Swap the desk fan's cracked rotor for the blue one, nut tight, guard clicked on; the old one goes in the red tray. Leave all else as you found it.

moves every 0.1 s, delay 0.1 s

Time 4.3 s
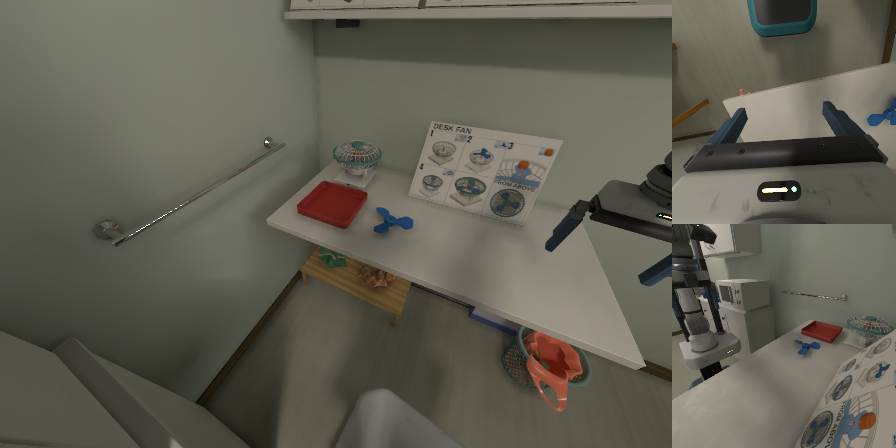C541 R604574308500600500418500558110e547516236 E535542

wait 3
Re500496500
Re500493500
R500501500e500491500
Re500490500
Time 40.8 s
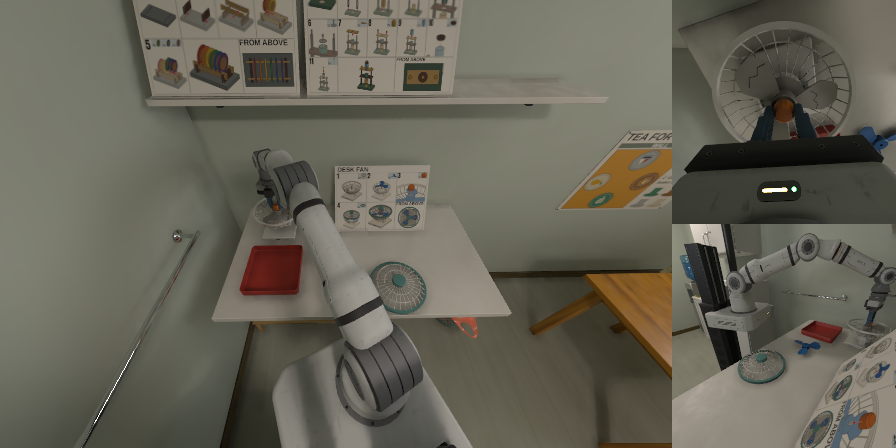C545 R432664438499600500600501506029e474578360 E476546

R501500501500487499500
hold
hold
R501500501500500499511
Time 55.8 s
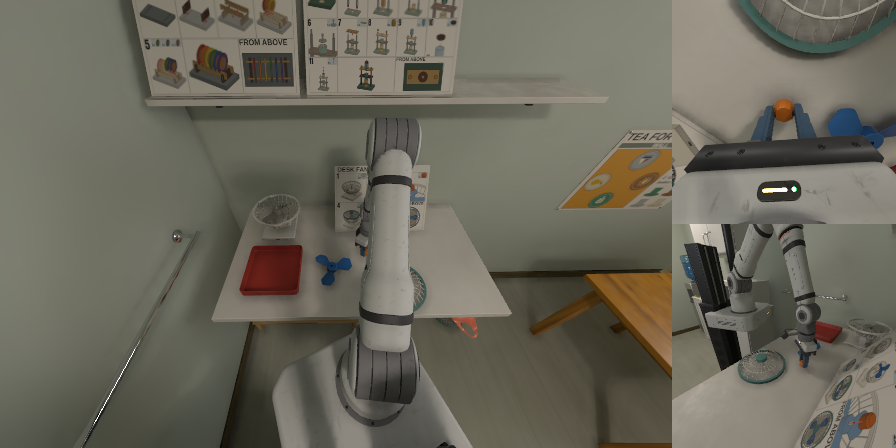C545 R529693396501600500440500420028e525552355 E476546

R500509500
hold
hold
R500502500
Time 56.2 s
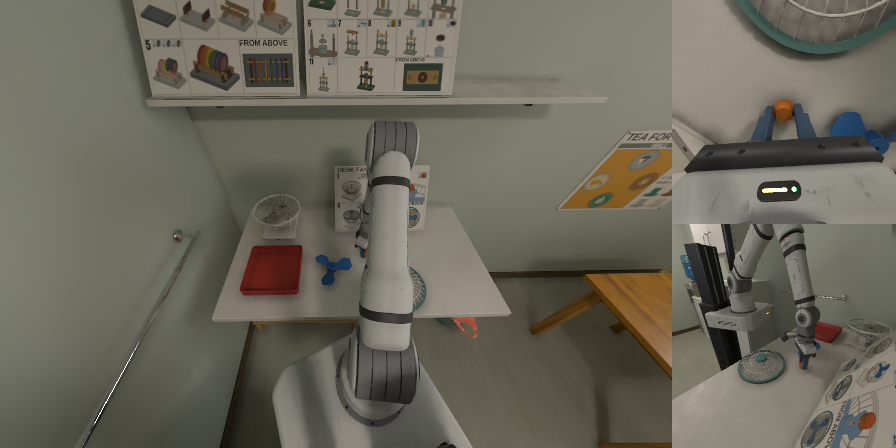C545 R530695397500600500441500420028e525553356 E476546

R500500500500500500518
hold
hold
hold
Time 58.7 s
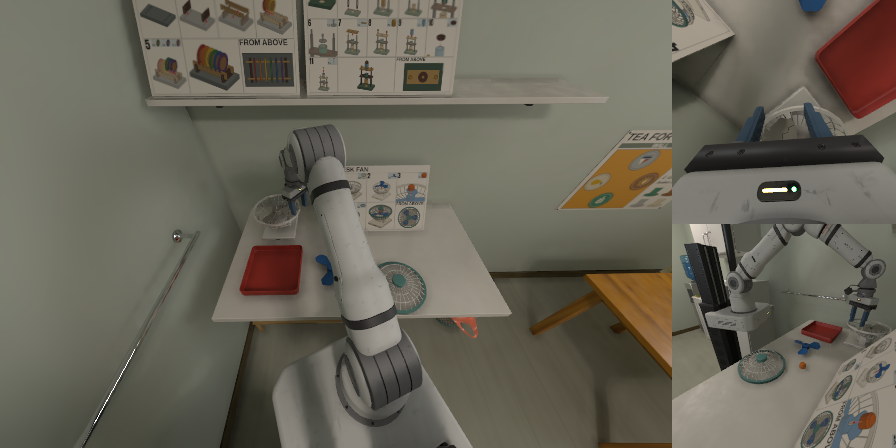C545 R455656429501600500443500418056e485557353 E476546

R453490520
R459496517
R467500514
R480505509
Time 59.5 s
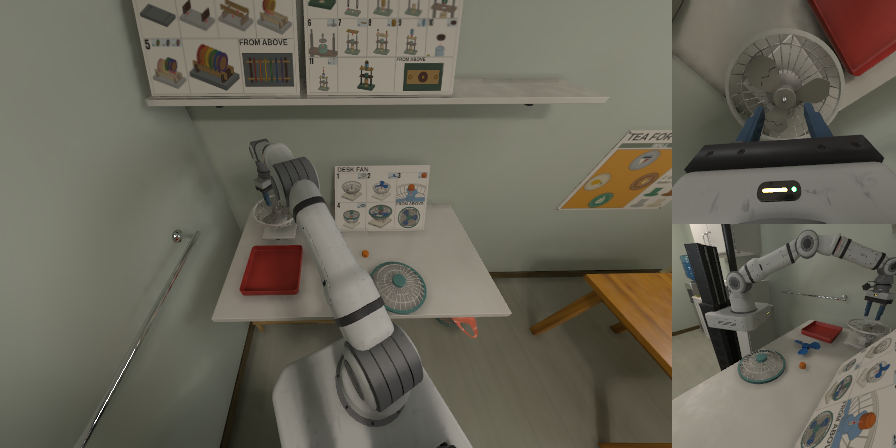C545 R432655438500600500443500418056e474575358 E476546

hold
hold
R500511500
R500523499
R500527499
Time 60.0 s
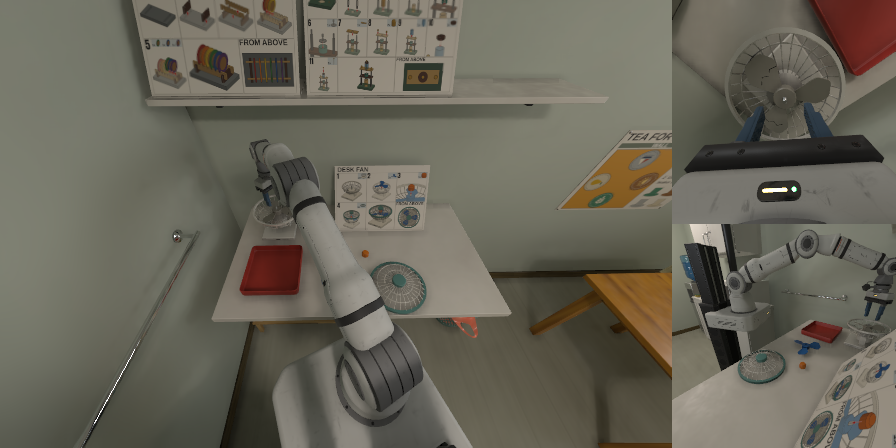C545 R432658439500600500443500418056e474577359 E476546

R500522500
R500515500
R500509500
R500504499
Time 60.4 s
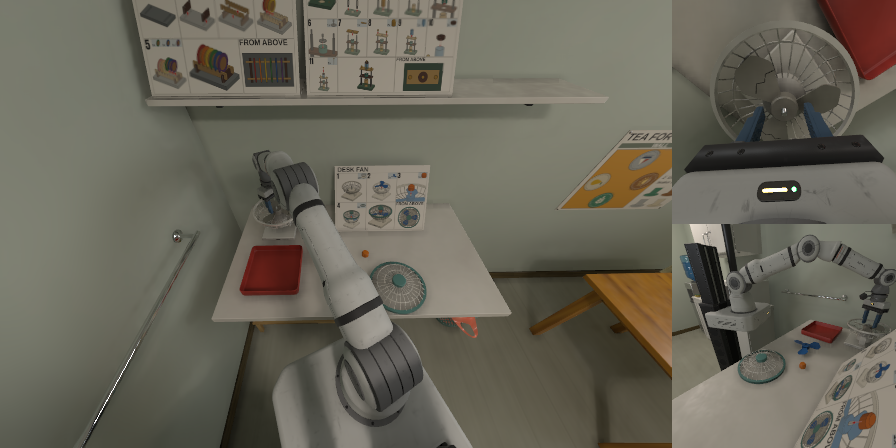C545 R432666438500600500443500418056e473580360 E476546

hold
hold
R500500500500499500460
R500500500500499500460
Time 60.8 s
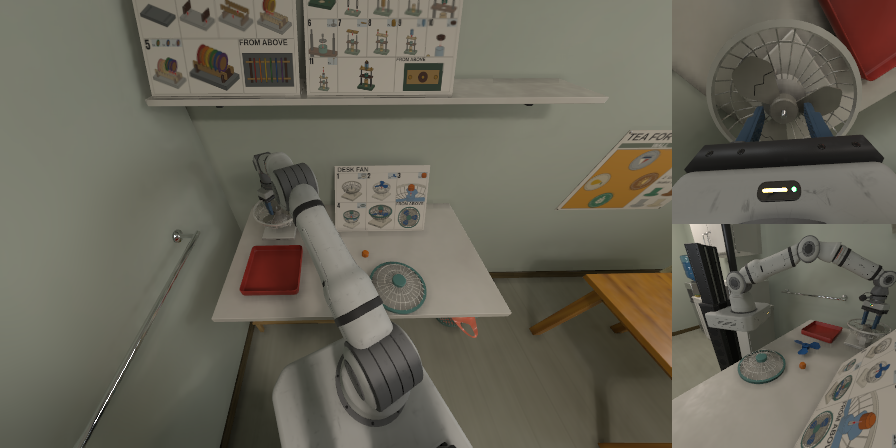C545 R432667438500600500443500418056e473580360 E476546

R500500500500500500460
R500499500500501500460
R500499500500500500460
R500500500500500500490
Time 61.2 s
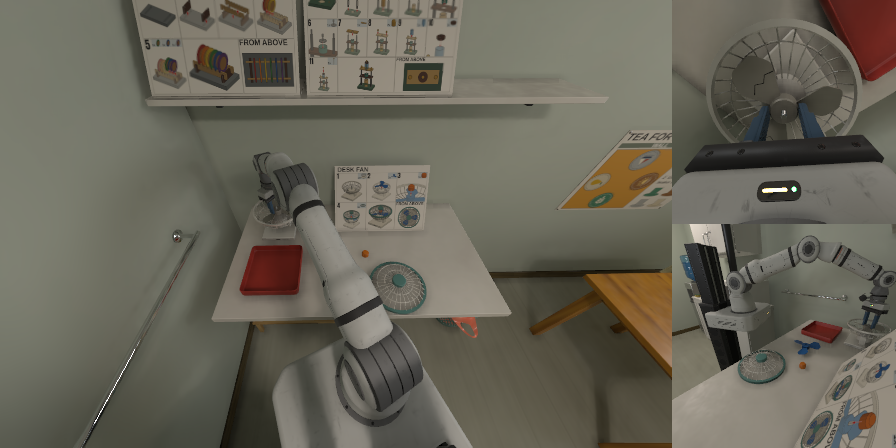C545 R432667438500600500443500418041e473580360 E476546

R500500500500500500490
R500499500500500500490
hold
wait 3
R500491500
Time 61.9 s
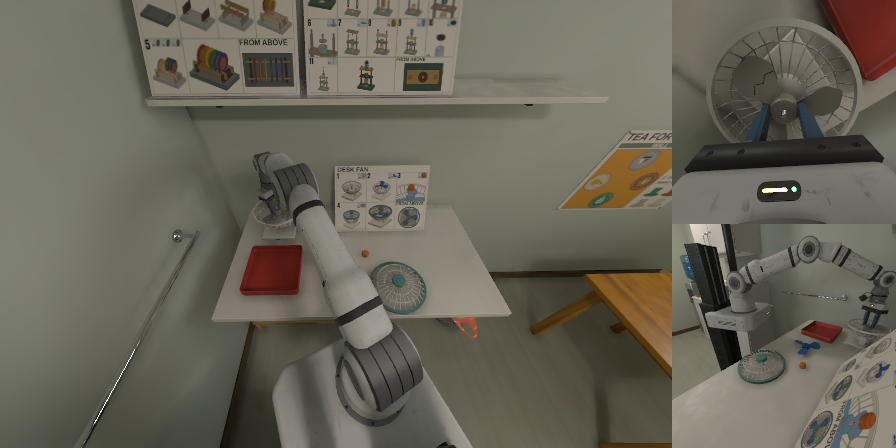C545 R432667438500600500443500418040e473580360 E476546

R500481500
R501474499
R501474497
R501475485
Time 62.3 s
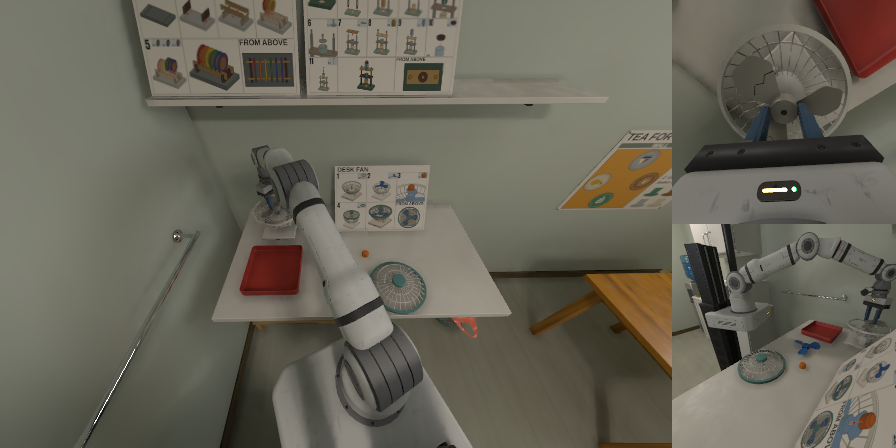C545 R433658438500600500443500418040e474575358 E476546

R502478469500499500500
R503484455500497500500
R504492448499497500500
R504499446499497500500
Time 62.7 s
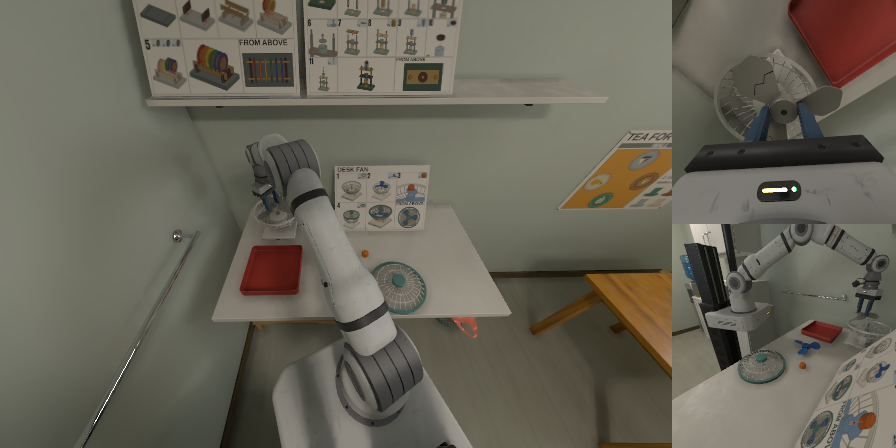C545 R433652421500600501445500416040e476557348 E476546

R504502445499497500500
R504505444499497500500
R504508445499497500500
R503513448500497500500
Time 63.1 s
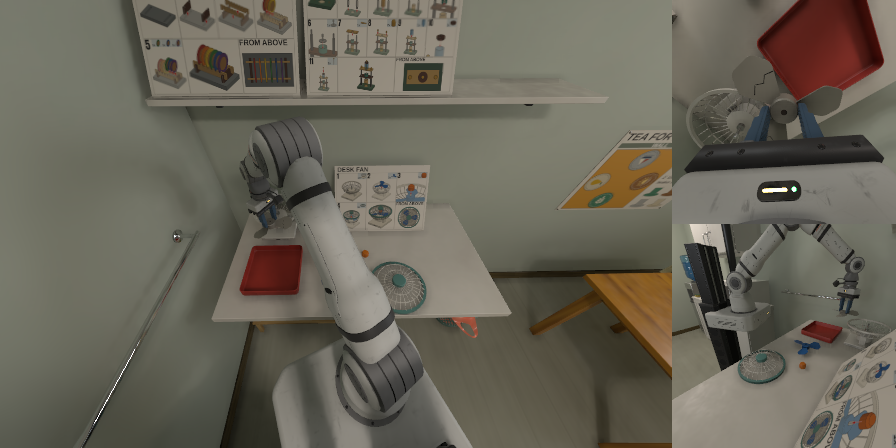C545 R435654398500600500449500414040e478543335 E476546

R503519450500497500500
R503529456
R503536465499498500500
R502537477499497500500
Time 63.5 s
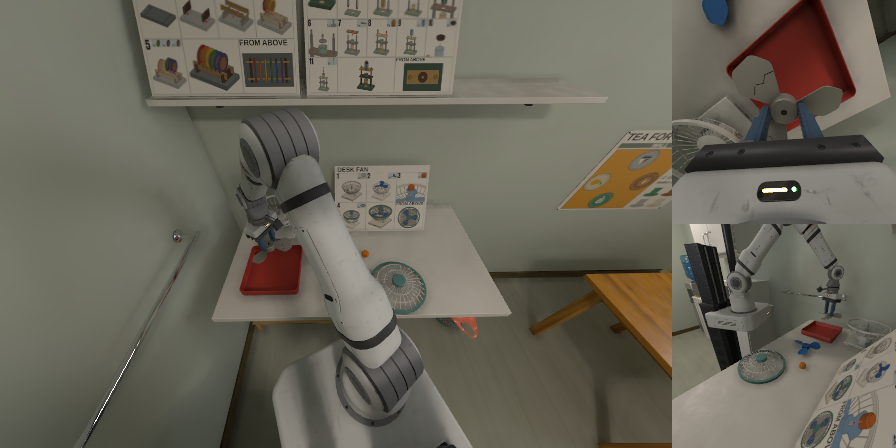C545 R436666380500600500452500412040e475540330 E476546

R501532488
R501524494500499500500
R500515498500499500500
R500507499
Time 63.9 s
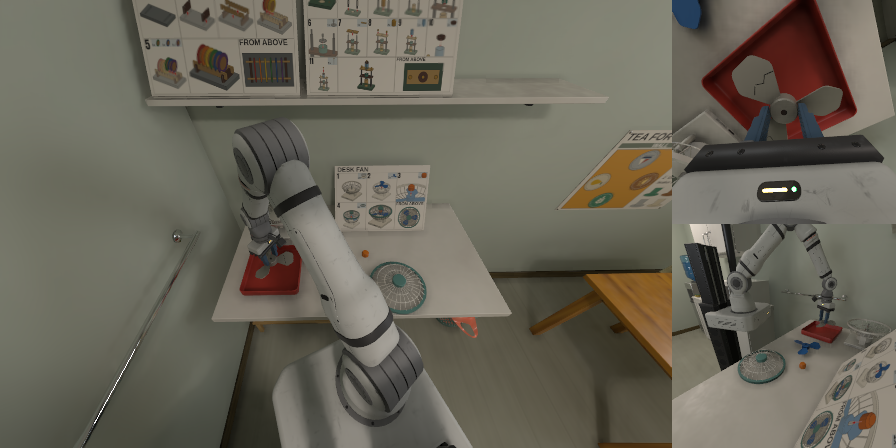C545 R436677376500600500454500411040e472545332 E476546

hold
hold
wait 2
R499511501
R498522502
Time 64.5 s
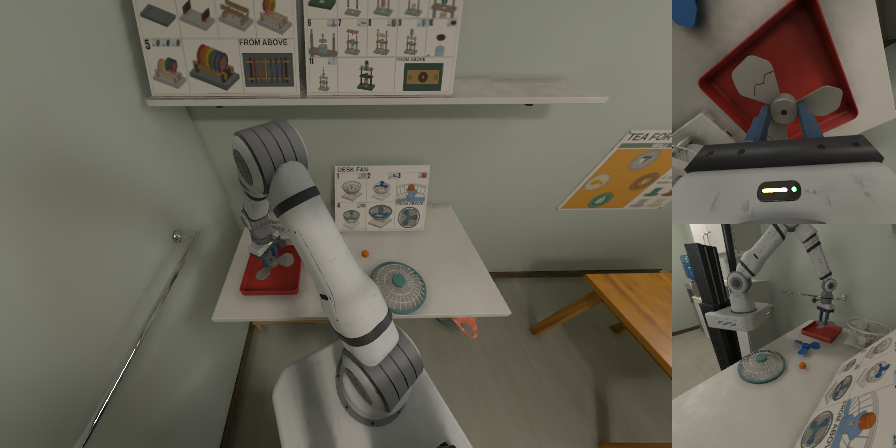C545 R436677376500600500454500411040e471546333 E476546

R498527501
R499524500
R500518500
R500512500
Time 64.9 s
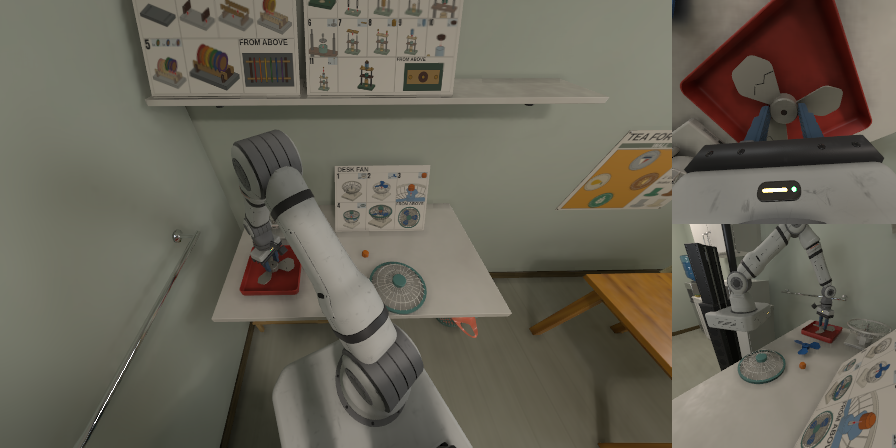C545 R435688377500600500454500411040e467553338 E476546

R501508500
R501506500
hold
R500503500
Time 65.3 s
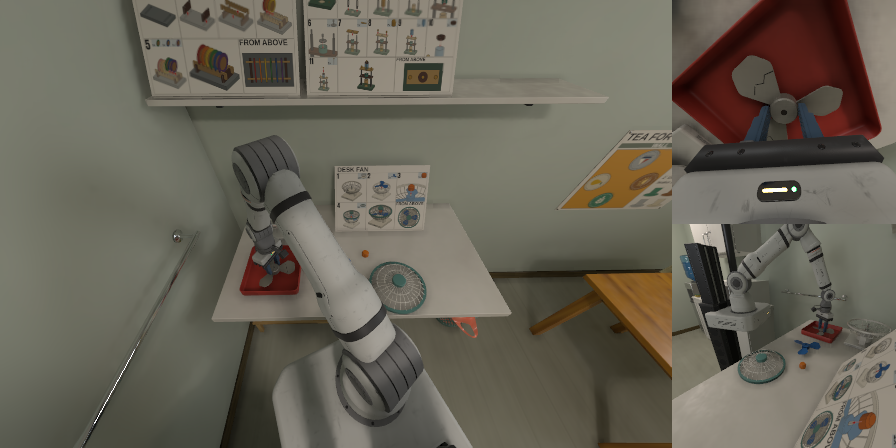C545 R435691377500600500454500411040e466554339 E476546

hold
hold
R500501500
R500500500500500500516
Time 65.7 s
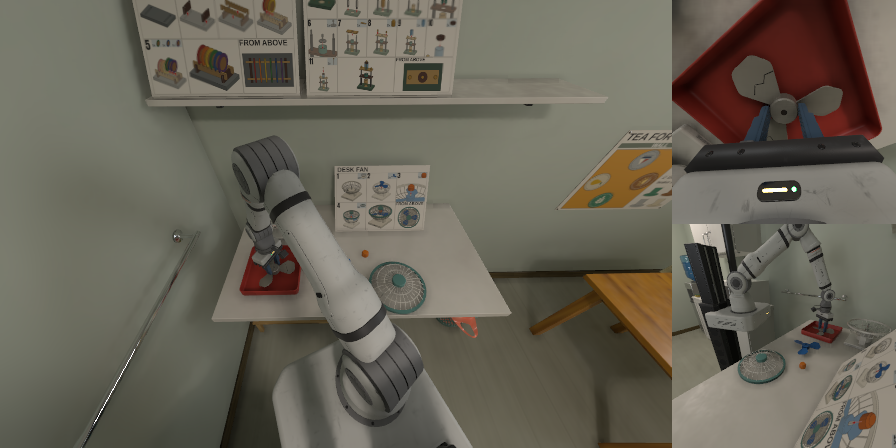C545 R435691377500600500454500411040e466554339 E476546

hold
hold
hold
hold
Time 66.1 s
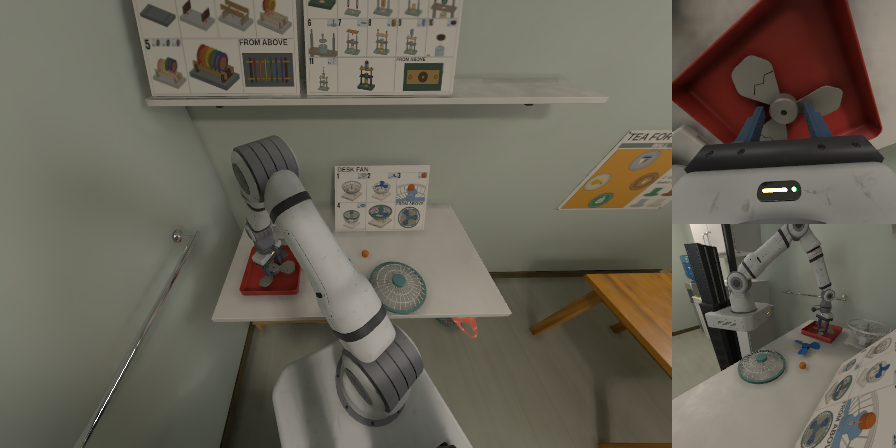C545 R436691377500600500454500411056e466554338 E476546

hold
R507487500
R516476500500499500500
R532474501500498500500
R546481502500497500500
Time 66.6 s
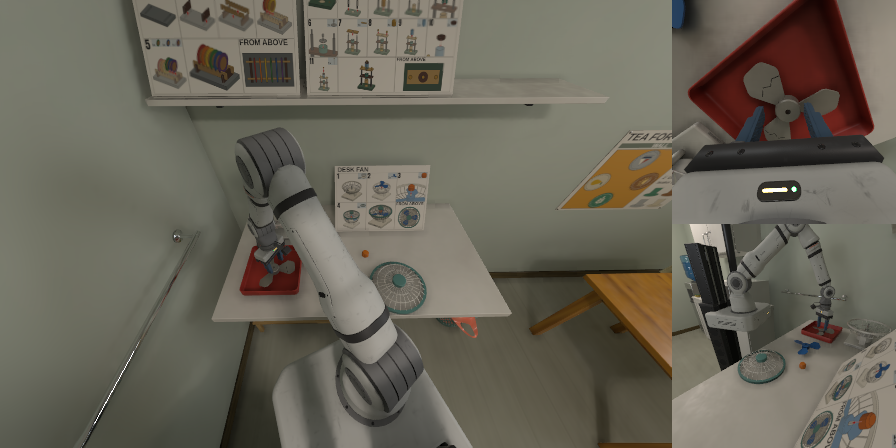C545 R442684377500600500456500410056e473548337 E476546

R553487503500497500500
R555490502500497500500
R555491501500496500500
R555492502500496499500
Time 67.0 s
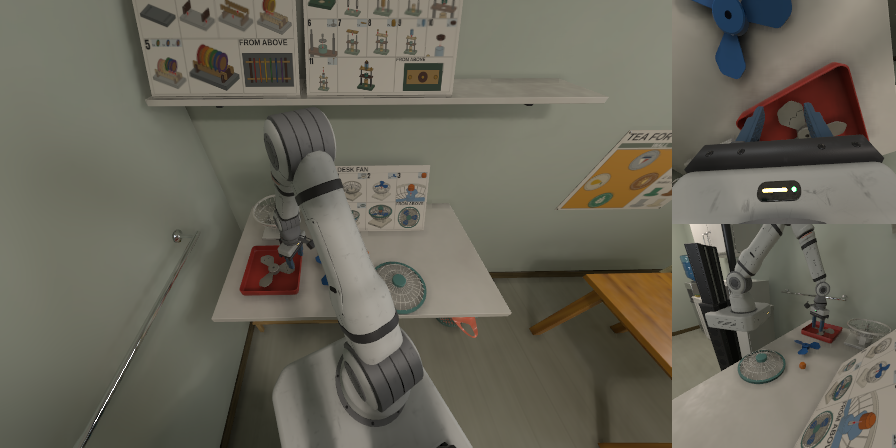C545 R465679378499600500460500408056e487540336 E476546

R555494502499496499500
R553496502499497499500
R547499502500497500500
R537502502501497500500
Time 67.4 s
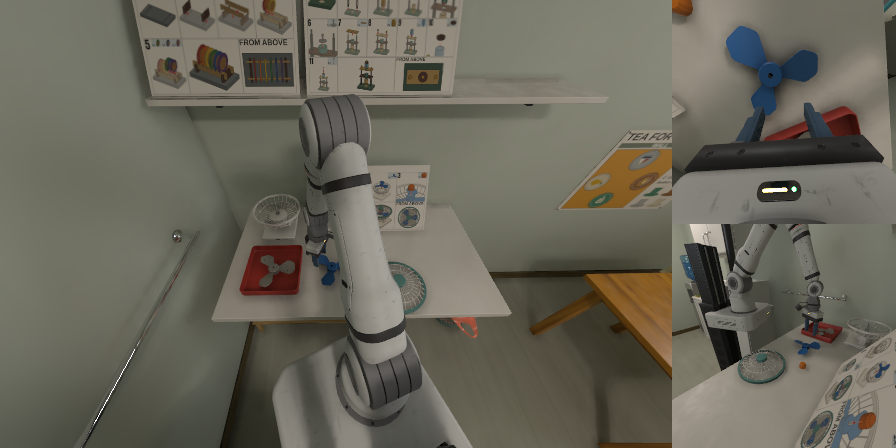C545 R485677378500600500464499407056e497537337 E476546

R523505501500498499500
R511507500
R504505500
hold
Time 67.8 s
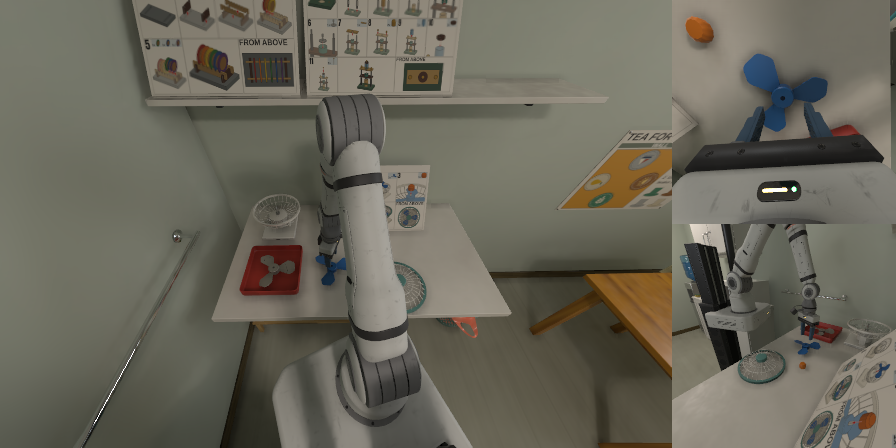C545 R494680378500600500467500406056e503538339 E476546

hold
R500500500
hold
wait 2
R500512500
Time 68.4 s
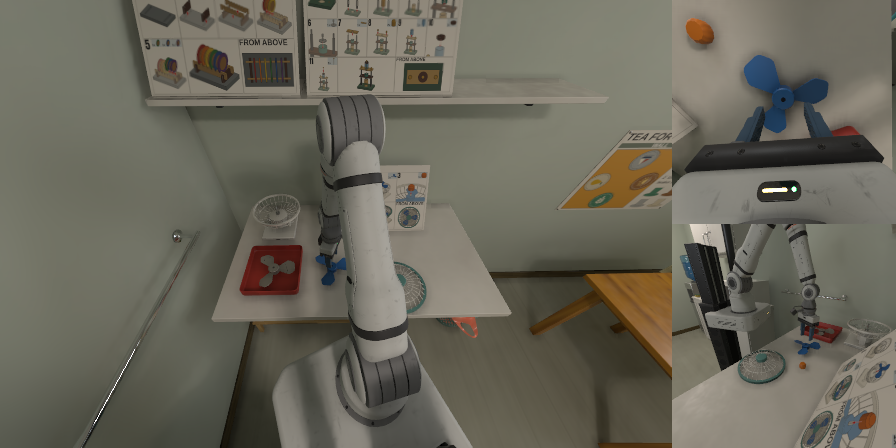C545 R494680378500600500467500406056e503538339 E476546

R500523501
R500527502
R501522501
R501515500
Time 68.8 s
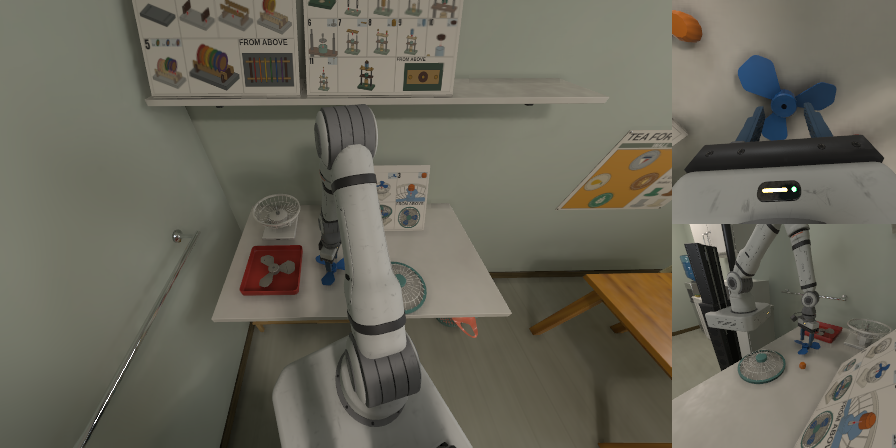C545 R494689379500600500467500406056e501544347 E476546

R500509500
hold
hold
R500500499500500500460
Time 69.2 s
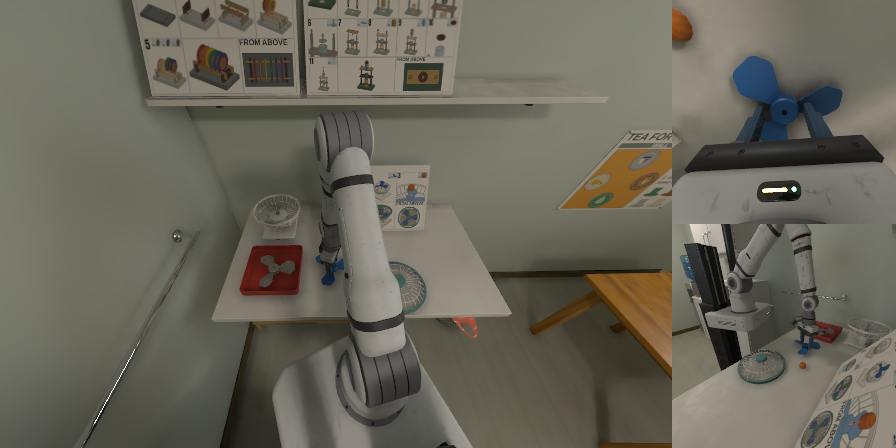C545 R494692379500600500467500406056e501546348 E476546

R500500499500500500460
R500500500500500500460
R500499500500500500460
R500499500500500500490
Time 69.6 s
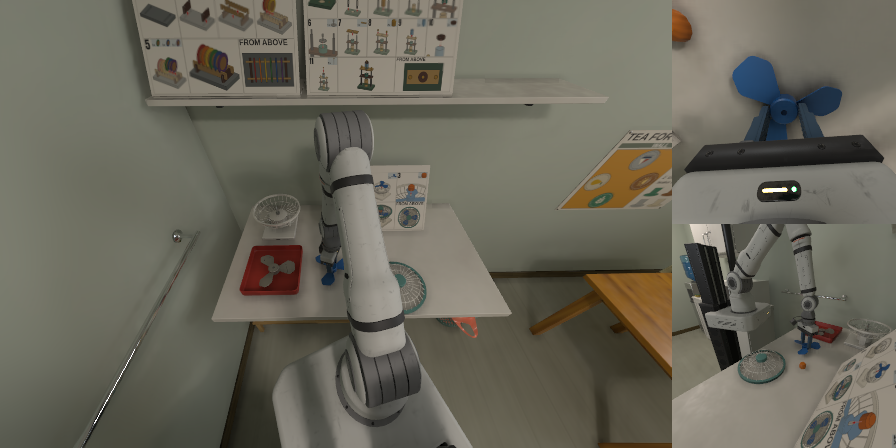C545 R494692379500600500467500406040e501546348 E476546

R500500500500500500490
R500500500500500500490
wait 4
R500485500
R499469502
R494457506
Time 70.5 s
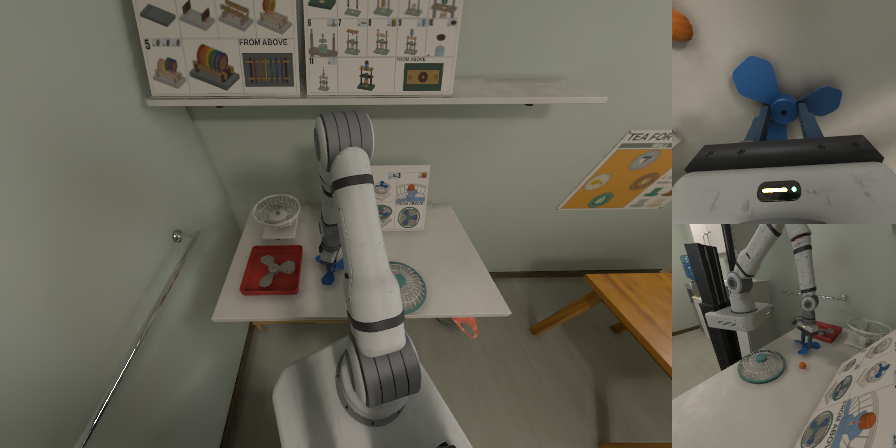C545 R494688379500600500467500406040e502542344 E476546

R488454511
R481456518
R475461524
R470468529
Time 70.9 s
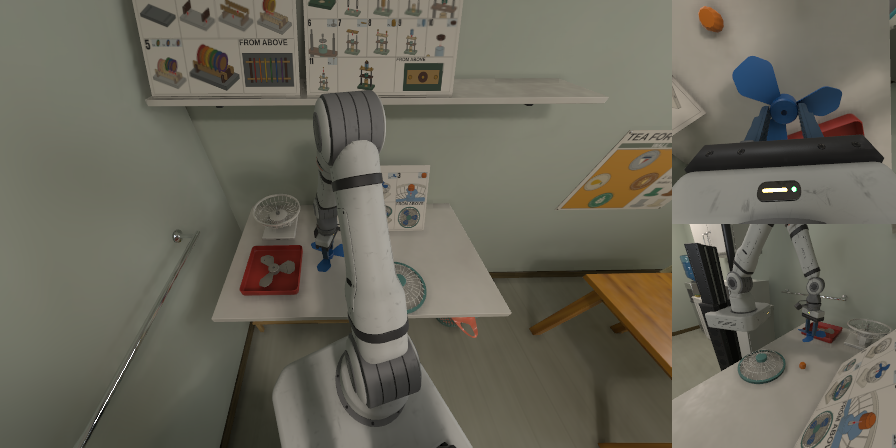C545 R488669385500600500467500406040e501534334 E476546

R467474532
R464480534
R463484535
R462489536
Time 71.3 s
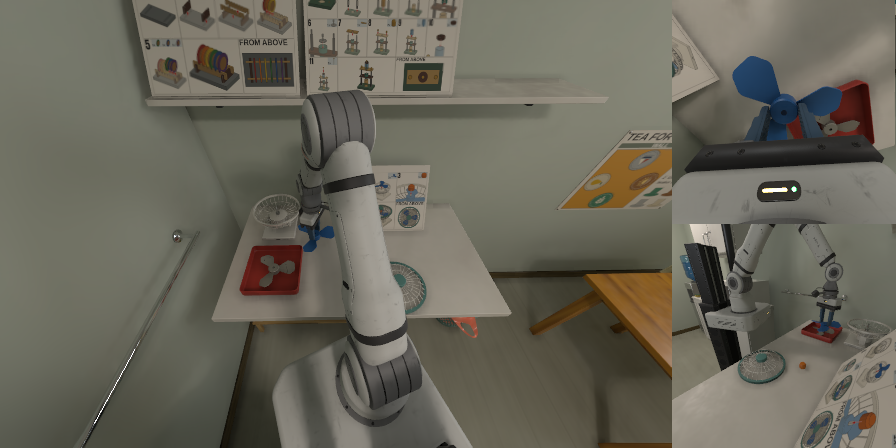C545 R474659399500600499467499406040e495537337 E476546

R462491536
R462492536
R462493536
R461494536
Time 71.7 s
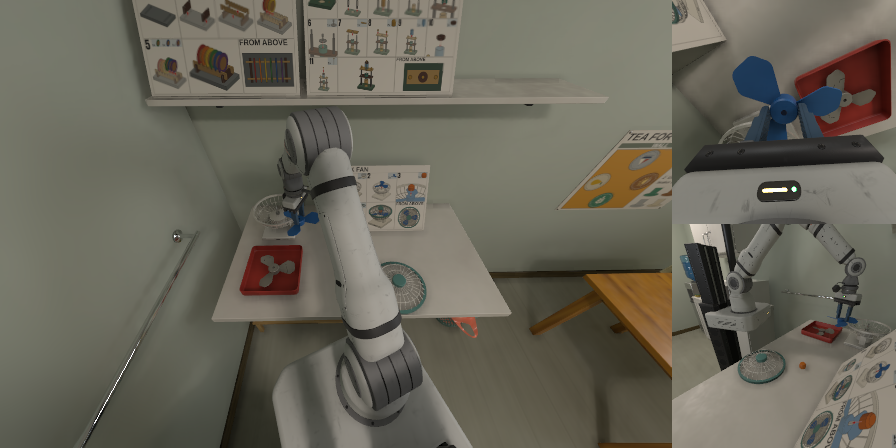C545 R458655414500600499467499406040e487547344 E476546

R461495536
R462496536
R464497535
R469499530
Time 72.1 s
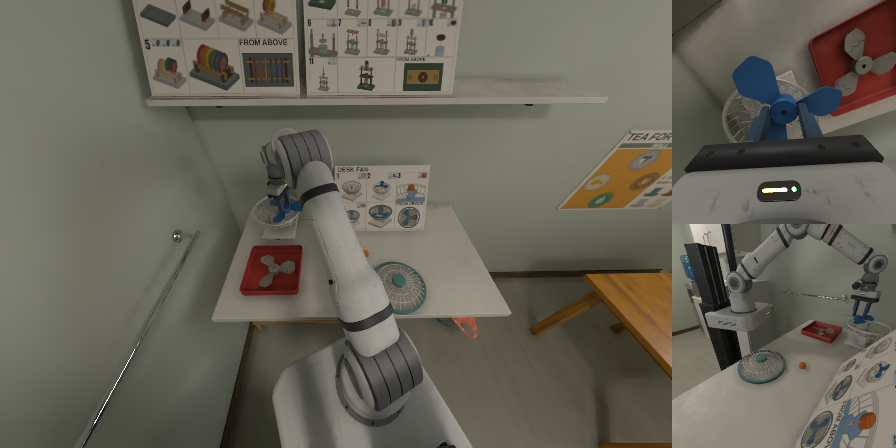C545 R442652429500600499467499406040e479563354 E476546

R475501523
R484504514
R492506508
hold
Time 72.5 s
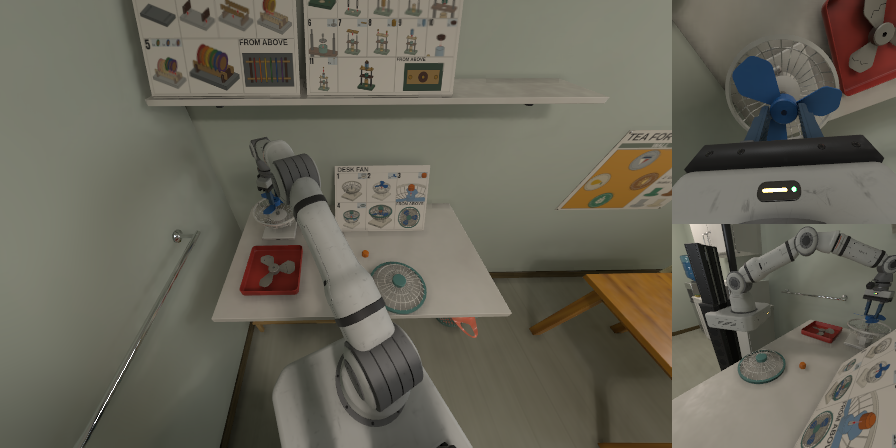C545 R433654438500600499467499406040e474575358 E476546

hold
R500499500501500500500
hold
hold
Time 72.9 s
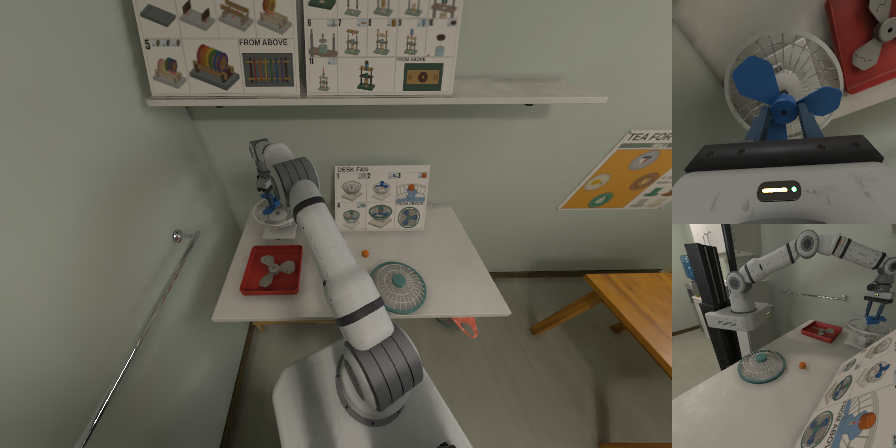C545 R432654438500600500467500406040e474575358 E476546

hold
R501505499
R501511500
R501511500
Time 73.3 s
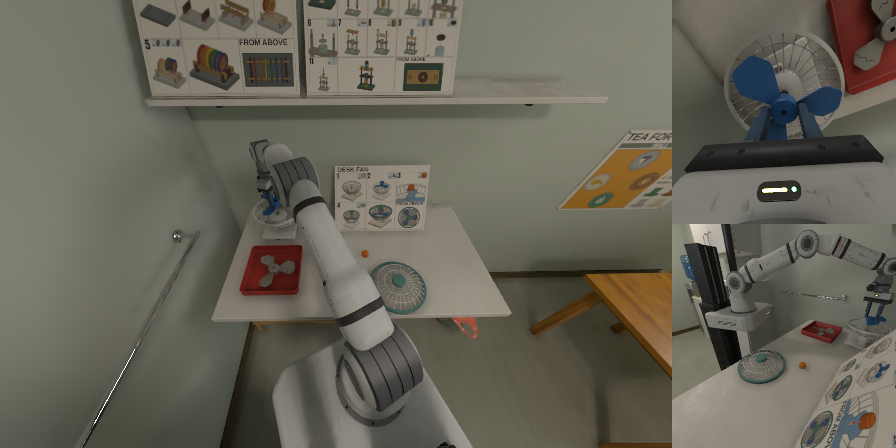C545 R432657438500600500467500406040e474576359 E476546

R501507500
R500505499
R500505500
R500503500
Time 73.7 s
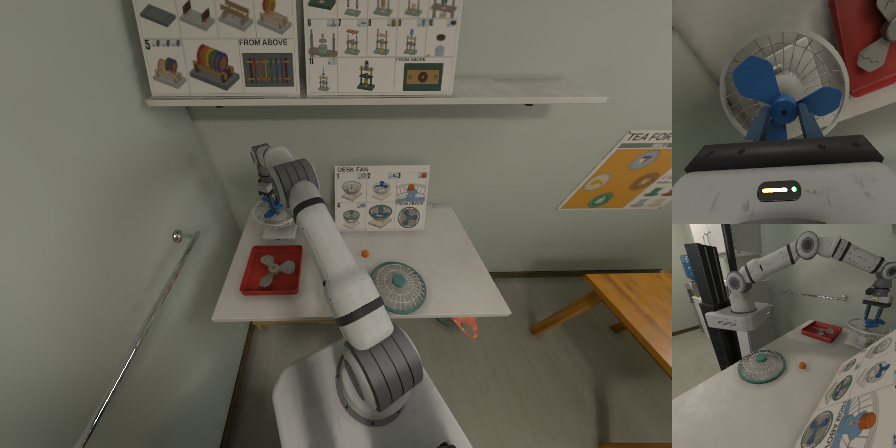C545 R432660438500600500467500406040e474577359 E476546

hold
hold
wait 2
R500506500
R500512500
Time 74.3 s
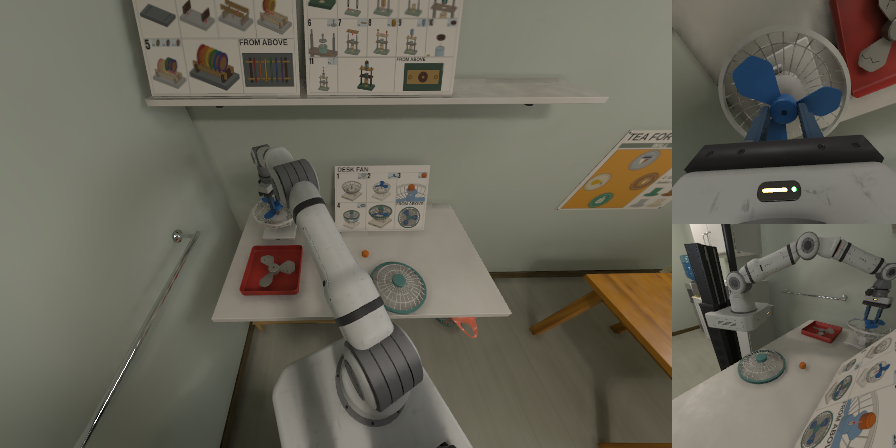C545 R432660438500600500467500406040e474577359 E476546

R500515500
R500513500
R500510500
R500508500
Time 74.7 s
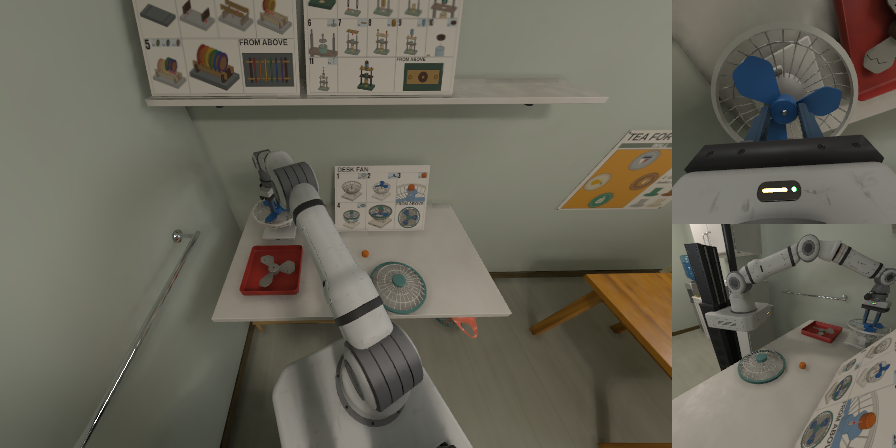C545 R432666438500600500467500406040e473580360 E476546

R500505500
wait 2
R500501500
R500500500500500500516
hold
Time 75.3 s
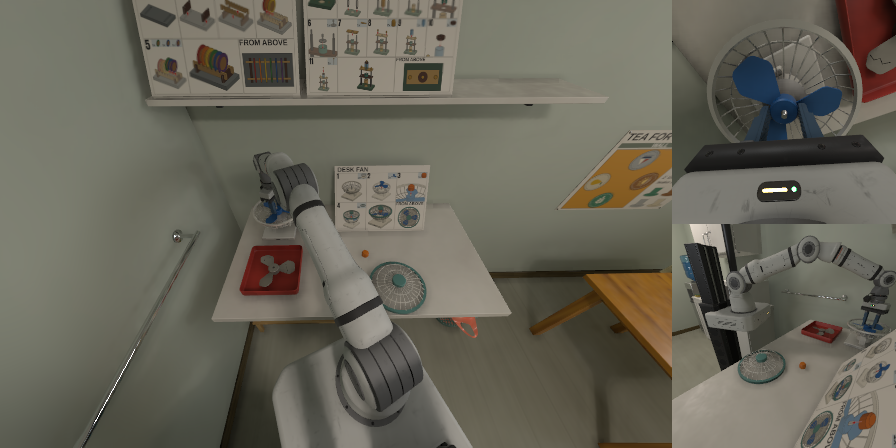C545 R432667438500600500467500406040e473580360 E476546

hold
hold
hold
hold
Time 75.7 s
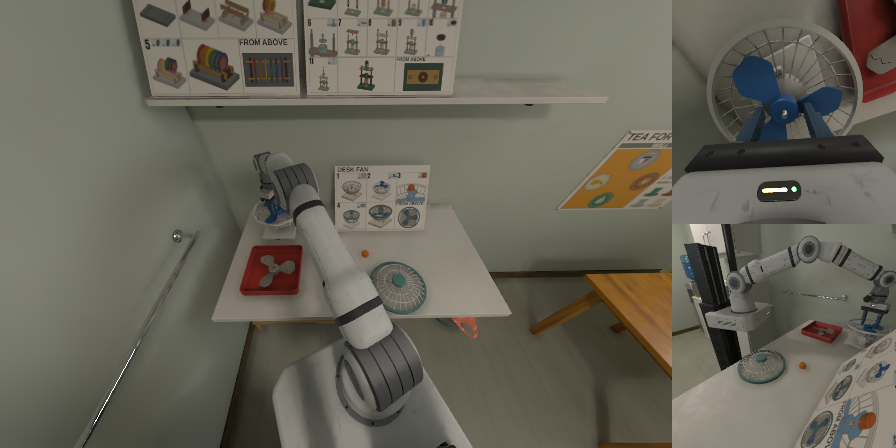C545 R432667438500600500467500406056e473580360 E476546

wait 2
R503486498500500500490
R508473496500501500500
R522472491500502500500
R536481485500503500500
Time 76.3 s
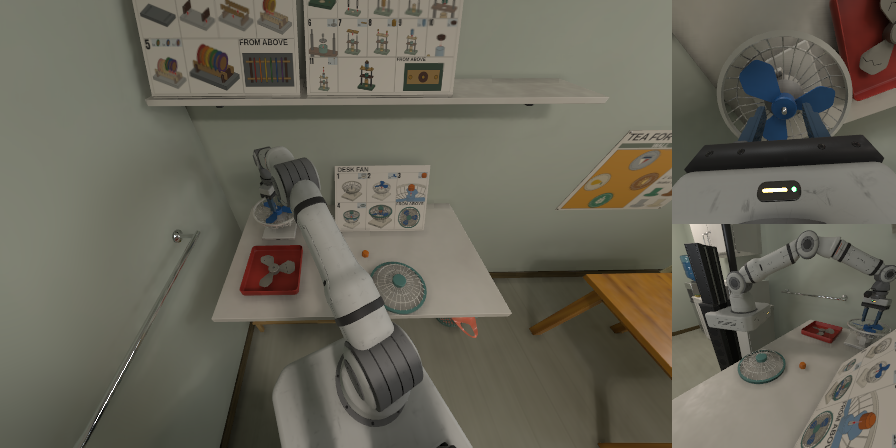C545 R437659437500600500466500406046e476572358 E476546

R545491481500503500500
R549498479500503500500
R549505479499504500500
R549508480499504500500
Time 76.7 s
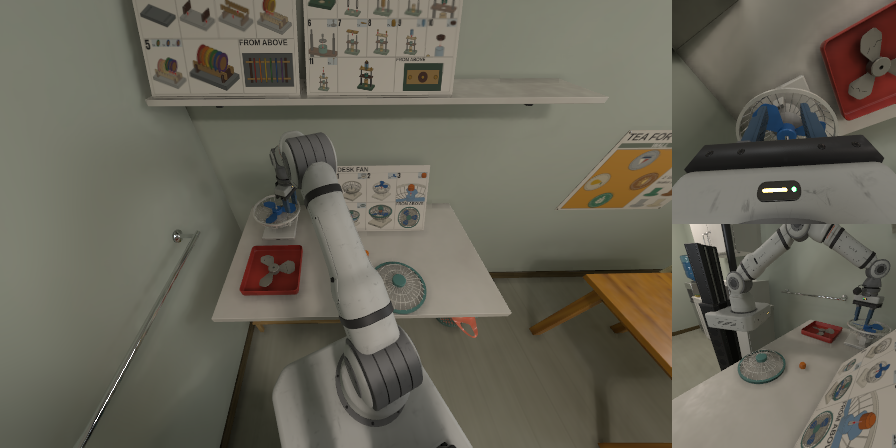C545 R456658428500600500461500408046e487556352 E476546

R549509479500504500500
R548510479500504499500
R548511479500504499500
R548512480499505500500
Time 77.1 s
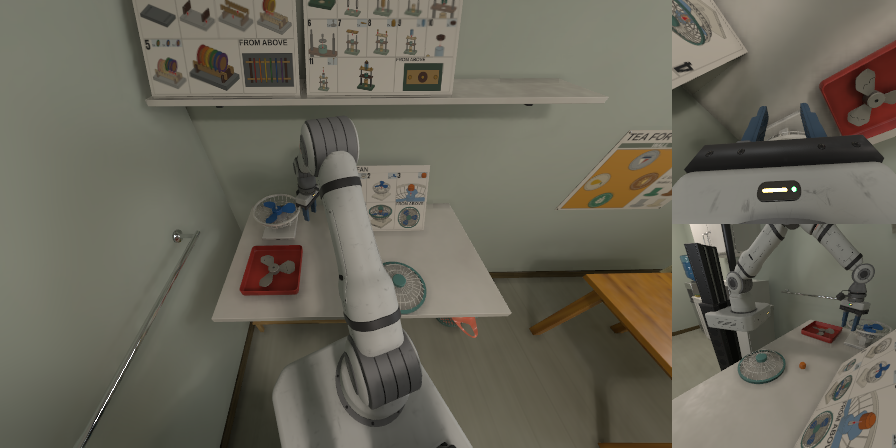C545 R477663419500600501455500410046e497548349 E476546

R549511479499505500500
R549511479500504500500
R548512480500504499500
R548512480500504499500
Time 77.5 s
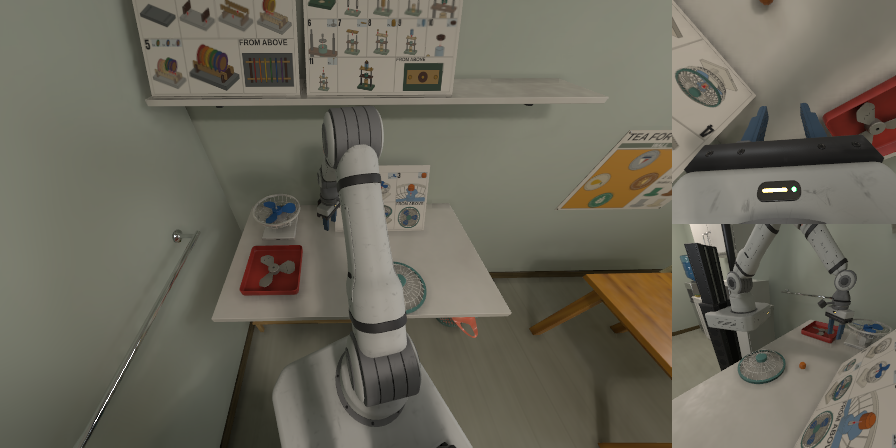C545 R497668411500600500450500414046e507543346 E476546

R547513480500504500500
R547514480500504500500
R546515480500504499500
R544517481500504499500
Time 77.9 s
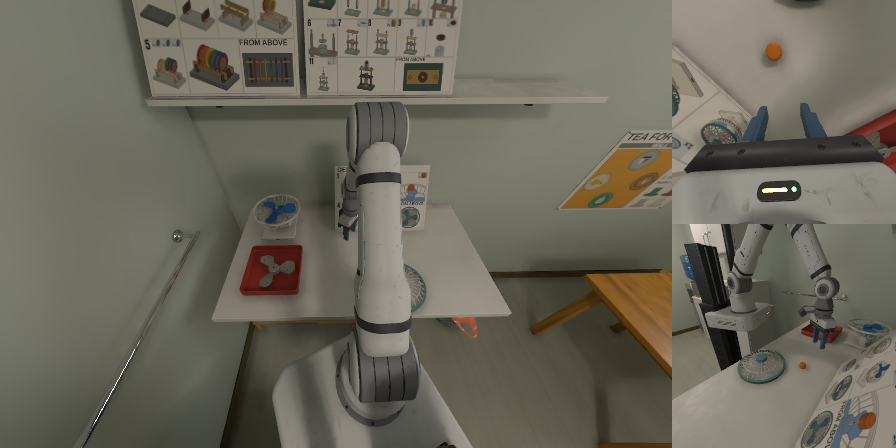C545 R517674402500600500444500417046e517542346 E476546

R536517485500503500500
R527517489499503500500
R516515493
R507512496
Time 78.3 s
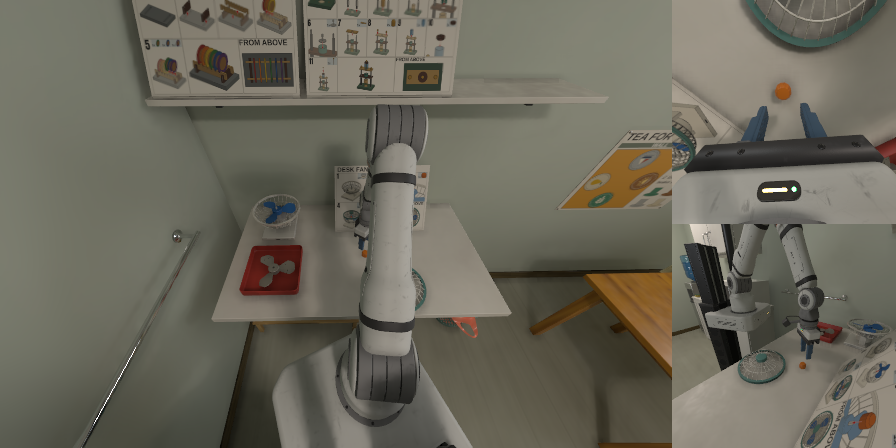C545 R529681397500600500441499419046e524544348 E476546

R502506499
hold
hold
hold
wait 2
